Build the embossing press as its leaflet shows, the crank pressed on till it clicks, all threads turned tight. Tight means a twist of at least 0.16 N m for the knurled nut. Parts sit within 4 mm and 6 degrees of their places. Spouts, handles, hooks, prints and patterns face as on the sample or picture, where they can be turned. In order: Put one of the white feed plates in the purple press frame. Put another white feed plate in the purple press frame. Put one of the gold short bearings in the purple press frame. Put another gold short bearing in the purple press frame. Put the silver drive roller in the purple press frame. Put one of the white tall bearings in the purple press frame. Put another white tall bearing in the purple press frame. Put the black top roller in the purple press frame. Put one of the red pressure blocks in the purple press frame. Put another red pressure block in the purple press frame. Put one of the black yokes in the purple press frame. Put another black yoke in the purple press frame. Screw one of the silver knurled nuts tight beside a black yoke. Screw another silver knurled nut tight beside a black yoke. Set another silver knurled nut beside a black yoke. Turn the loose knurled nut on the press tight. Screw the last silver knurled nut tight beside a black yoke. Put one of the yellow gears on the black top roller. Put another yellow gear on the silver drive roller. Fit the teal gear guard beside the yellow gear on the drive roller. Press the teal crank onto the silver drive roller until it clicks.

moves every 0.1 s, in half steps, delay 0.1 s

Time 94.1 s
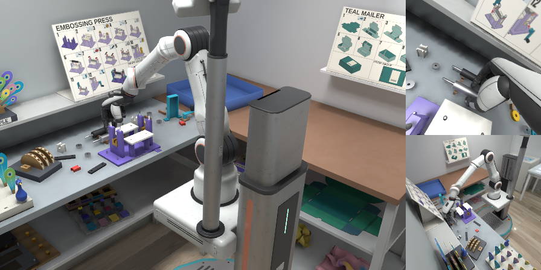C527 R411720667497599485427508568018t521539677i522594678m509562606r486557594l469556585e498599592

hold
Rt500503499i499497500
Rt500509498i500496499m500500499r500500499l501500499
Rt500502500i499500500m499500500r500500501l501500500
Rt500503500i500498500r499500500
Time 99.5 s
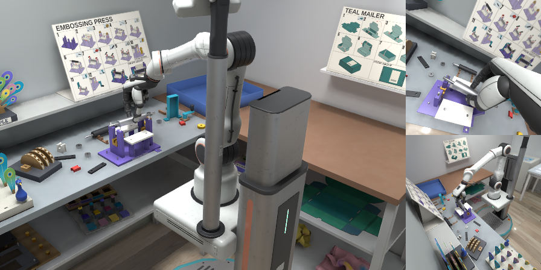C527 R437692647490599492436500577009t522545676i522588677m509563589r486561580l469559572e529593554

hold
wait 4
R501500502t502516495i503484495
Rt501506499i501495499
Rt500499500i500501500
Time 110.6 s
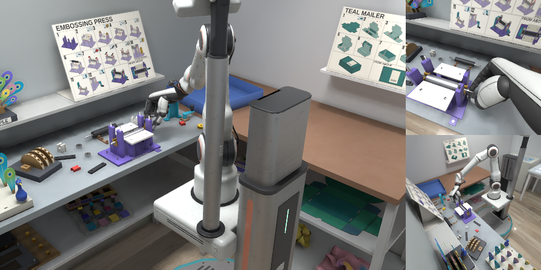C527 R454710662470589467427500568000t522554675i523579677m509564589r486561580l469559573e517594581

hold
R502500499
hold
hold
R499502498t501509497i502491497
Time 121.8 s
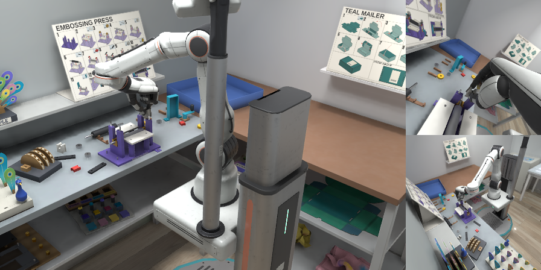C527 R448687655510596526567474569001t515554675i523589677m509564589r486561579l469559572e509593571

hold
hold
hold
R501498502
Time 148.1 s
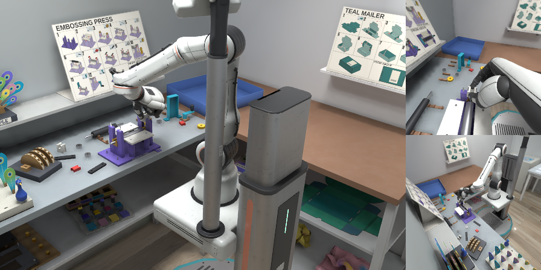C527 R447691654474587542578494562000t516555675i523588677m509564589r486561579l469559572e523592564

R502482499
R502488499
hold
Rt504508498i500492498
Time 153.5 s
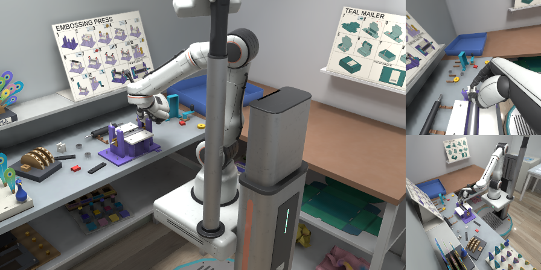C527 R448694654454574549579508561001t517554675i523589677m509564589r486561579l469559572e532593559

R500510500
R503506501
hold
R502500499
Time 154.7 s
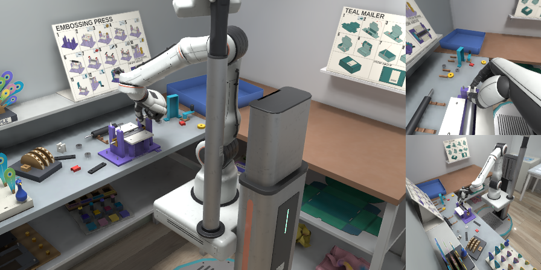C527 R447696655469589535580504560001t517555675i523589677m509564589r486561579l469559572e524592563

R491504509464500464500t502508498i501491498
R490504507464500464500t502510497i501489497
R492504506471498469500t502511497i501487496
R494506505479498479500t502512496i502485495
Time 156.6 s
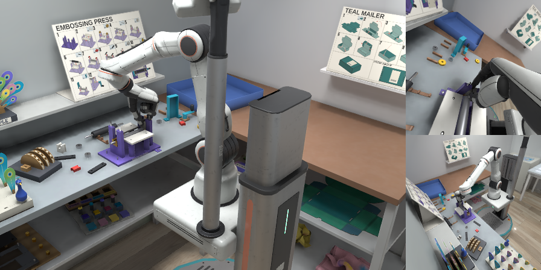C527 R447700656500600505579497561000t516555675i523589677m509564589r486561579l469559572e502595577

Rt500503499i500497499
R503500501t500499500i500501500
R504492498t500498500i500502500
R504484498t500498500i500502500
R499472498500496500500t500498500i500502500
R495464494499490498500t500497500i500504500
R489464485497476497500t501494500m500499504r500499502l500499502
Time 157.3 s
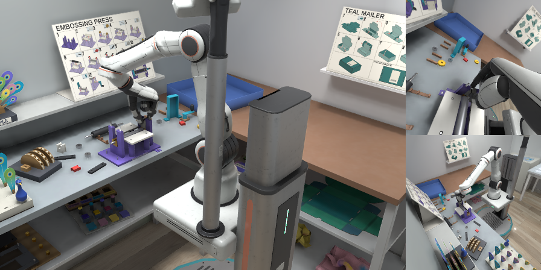C527 R447697655500600505579497562004t516553675i523591677m509564589r486561579l469559572e504594576

R481470478497464497500t503490501i499503501m500498509r500500505l500499505
R473476470496454495500t504491501i499500501m500498510r500498505l501499504
R470478467496448495500m500500509r500497509l502498507
R470480467496446495500t502498500i499497500m500500503l501499505
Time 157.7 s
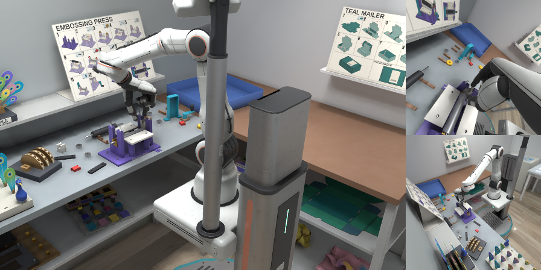C527 R443691651502600503561496579014t519543676i522596678m509561597r486560584l468558577e509593571

R472480467496446495500t501499500i499497500m500500503r500501505
R470482467498448495500m500500503r500500503l500500502
R468482468498448495500l500500502
R466486474498448495500m499501503
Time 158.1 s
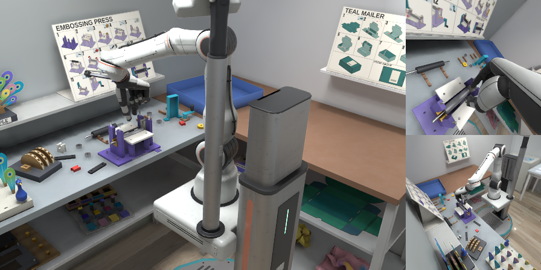C527 R436687644507600502524497597015t521541676i522593678m509561603r486559592l469557582e517592567

R461492478498448495500r500499501l501499501
R457496482499448494500l501499501
R453498484500448496500l501499501
R453498484500446496500
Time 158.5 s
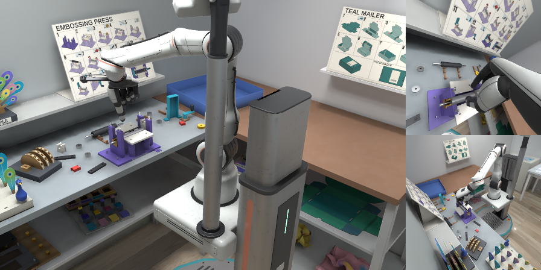C527 R427685639512599504485498599015t521541676i522593678m509562605r486557593l470556584e521592565

R454498486501446497500
R454498486503448497500
R456500485503448497500
R456500485503448497500i501500500
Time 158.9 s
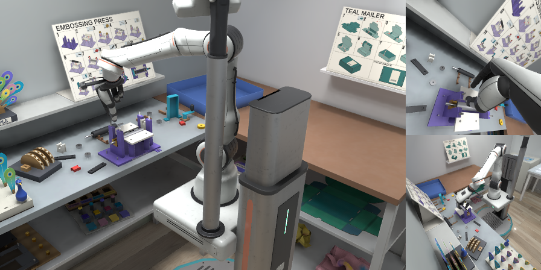C527 R417685635515598511447498585015t521541676i522593678m509562605r486557594l470555584e521592565

R454498486504446498500m499500500
R454500486504448498500
R457504487504446498500
R458510490504446500500
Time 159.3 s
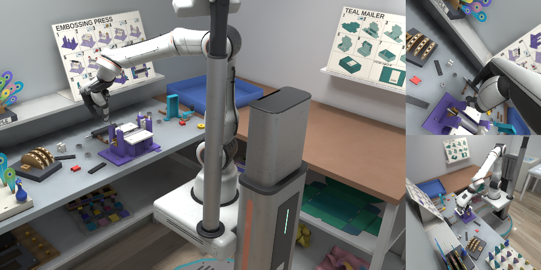C527 R407685632513597520418499558015t521541676i523593678m508562605r486557594l470555584e520592565

R463516495504448500500
R469520499504454500500
R472522502503458503500m499500500
R473520503503460503500
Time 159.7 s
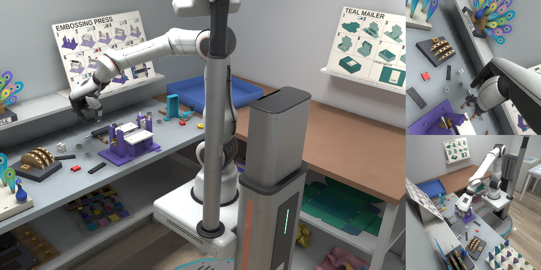C527 R398688631507596528402500522015t521541676i523593678m508562605r486557594l470555584e516592567

R475520503503462503500
R475518503503462503500i501500500m499500500
R475520503503460503500
R475522503503460503500i501500500
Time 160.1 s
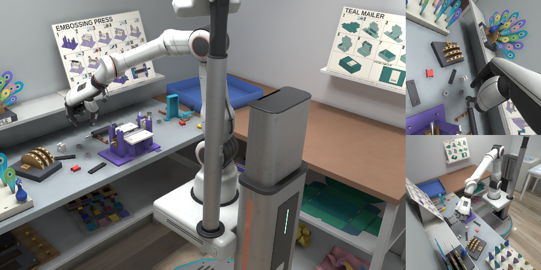C527 R392693631497594533400500492015t521541676i523592678m507562605r486557594l470555584e510593571

R472522502503460503500i501500500m499500500
R470522502504456505500
R469526503504452505500
R468528506504448505500
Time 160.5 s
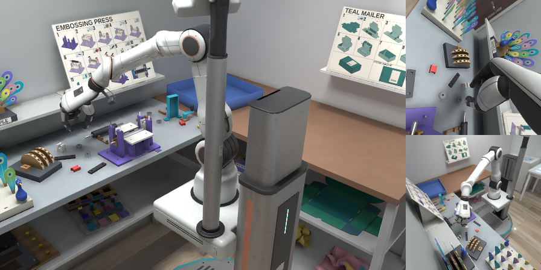C527 R385697632486593534407500462015t521541676i525592678m506562605r486557594l470555584e503595576

R466528507505448506500m499500500
R465528505503448507500
R468528506502450505500
R470530507502456505500m499500500
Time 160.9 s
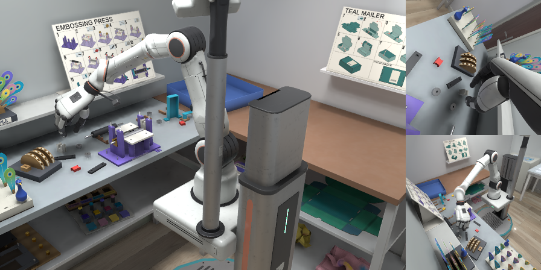C527 R376703632470591530429500430015t521541676i526592678m505562606r486557594l470555584e492599585

R475528507502466504500i500500499
R484522507501478502500i501500499m498500500
R491514504i501501500
R498506501
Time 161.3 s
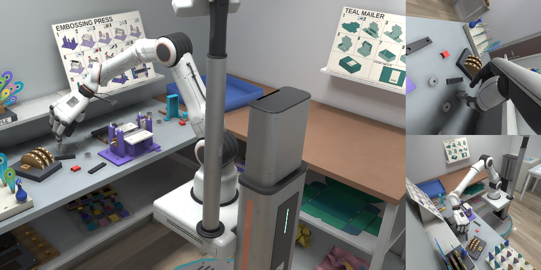C527 R370709633461589523450500413014t521541676i527591677m505562606r486557594l470555584e482606594

Ri500502500m499499500
Ri500501500m498499500
R503498501i501501500m498500500
hold
Rm498500500
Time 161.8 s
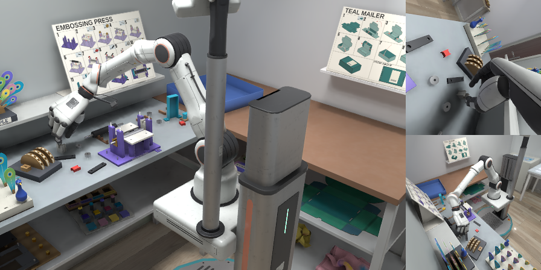C527 R369710634461589522450500413015t521541676i529592678m502562606r486557594l470555584e482606594

Ri500501500
R498506501501498502500
R495514502
R490526507i499500500
R486532508
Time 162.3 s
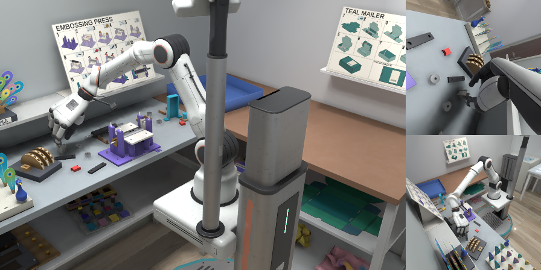C527 R368713634460589522451500413015t521541676i530593678m502562606r486557594l470555584e481607595

R490532507
R494524505
R499512503r499500500
R500506500
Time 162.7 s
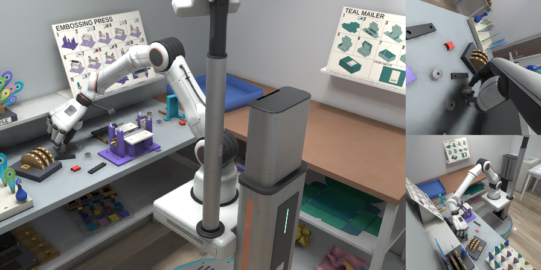C527 R366719636460589522451500413015t521541676i530593678m501561606r486557594l470555584e477611598

hold
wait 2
Rt500504500i499501500
Ri500496500
Rt500504500i500495500
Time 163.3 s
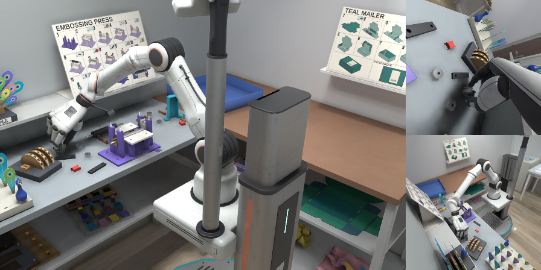C527 R366720635460589522451500413014t521542676i530593678m501561605r485557594l470555585e476611598

Ri499495500
Rt500503499i499502499m500501500r500500499
Rt500500501i499504500r500501500
Rt500500501i499500500
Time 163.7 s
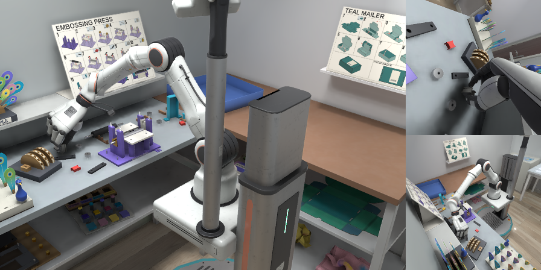C527 R366720635460589522451500413009t521546676i530591678m501561605r485557594l470555585e476611598

Ri499495500
hold
Rt501505498i500501499r500500499
Rt500500499i499504500r500499500
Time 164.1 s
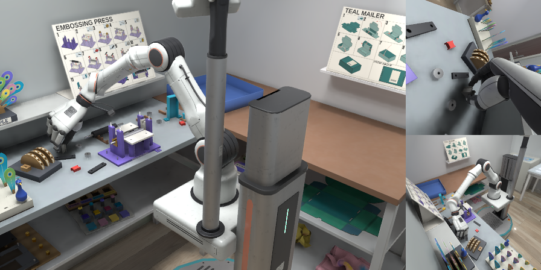C527 R366720635460589522451500413009t521546677i530591678m501561605r485557594l470555585e476611598

Rt500499500i499500500
Ri499495501
Ri499494500
Rt500503499i499502499
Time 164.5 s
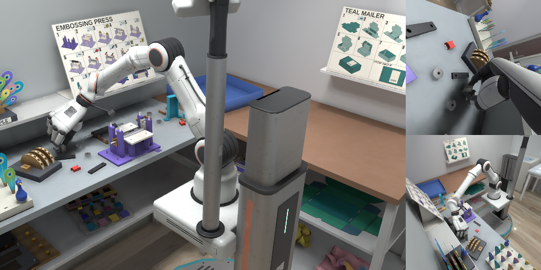C527 R366720635460589522451500413009t521546676i530593679m501561605r485557594l470555585e476611598

Rt501510497i500495497m500501498r500501497l501501497
Rt501516496i501489496m500499495r500500496l501501496
Rt501514496i501487496r500500496
Rt502512497i499489497m501499495r500501496l501501496
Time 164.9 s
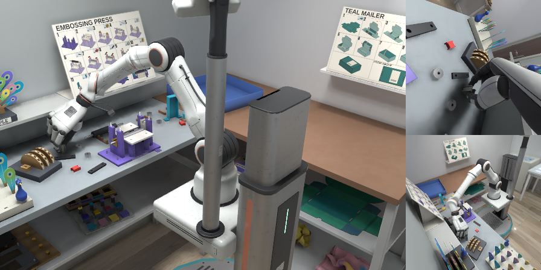C527 R366720635460589522451500413001t521553675i531589677m502562602r485557591l470556582e476611598

Ri497489497m502499495r500501496
Ri495489497m503500495r500501496l501501497
Rm503500495r500501496l500501497
Ri497488496m503500496r500501496l500501497
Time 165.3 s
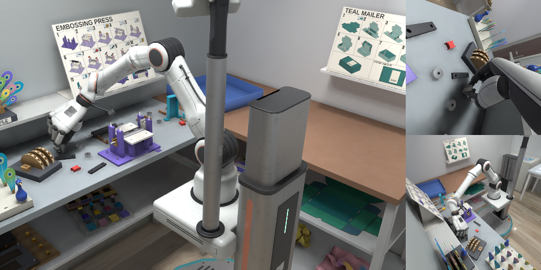C527 R366720635460589522451500413000t520555675i530589677m504560596r485558586l470557578e476611598

Ri498488496m502501497r500501496l500501497
Rm502502497r500501497l500501497
Rr500502498
Rt503512496m501502498r500502498
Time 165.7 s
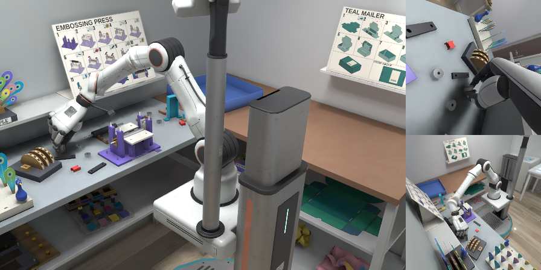C527 R366720635460589522451500413000t520554675i526589677m507562591r486559581l469559573e476611598

R504496500i500488496
R508490499r500501499
R513484494i500488496
R521478488
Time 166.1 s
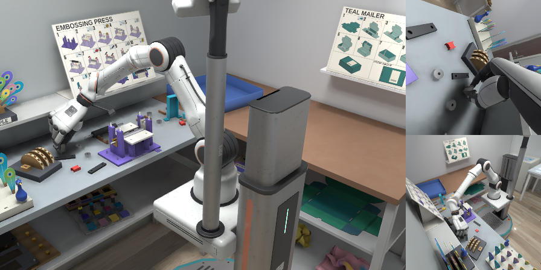C527 R367719635460589522451500413001t520554675i525589677m508564589r486561580l469559572e477611598

R529472481
R536474473
R541476468t502512496i500487496m501500500
R543480465
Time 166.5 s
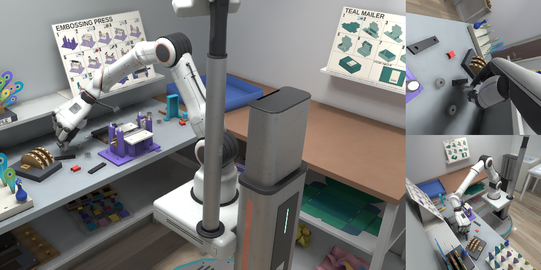C527 R373714631460589522451500413001t520554675i524590677m508564589r486561580l469559572e482606594

R543474465
R546466466
R550448471499504498500t502512496
R556428474499508498500
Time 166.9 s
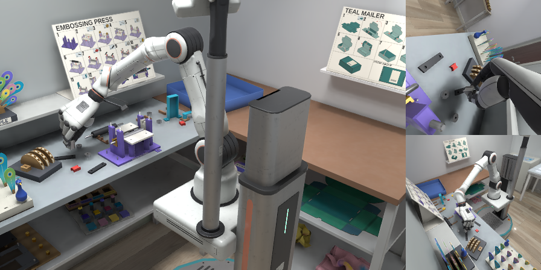C527 R382708623460589523451500413001t519554675i523589676m509564589r486561580l469559572e492600587

R560414477499510498500
R563410480497510499500
R567410483499510498500t501512496
R570418486499510498500
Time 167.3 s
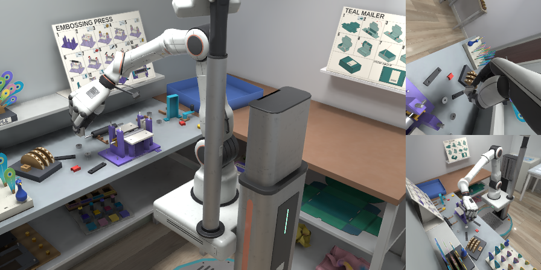C527 R395690619461588525444499417001t518554675i523589676m509564589r486561580l469559572e508594574

R577434491498512496500
R587458503498512496500
R588486520499512498500
R577510540499510498500
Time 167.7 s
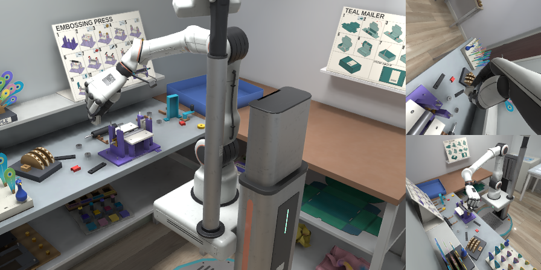C527 R412678618463588529438500422001t516554675i523589676m509564589r486561580l469559572e524593561

R558526551498510496500
R536536550498508496500
R519536537
R509524520501502497500t501511497
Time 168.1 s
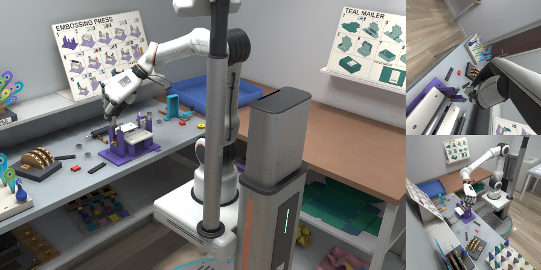C527 R423684627465589530433499426001t516554675i523589676m509564589r486561580l469559572e525593558

R502512505
hold
hold
Rt502512496i502486496
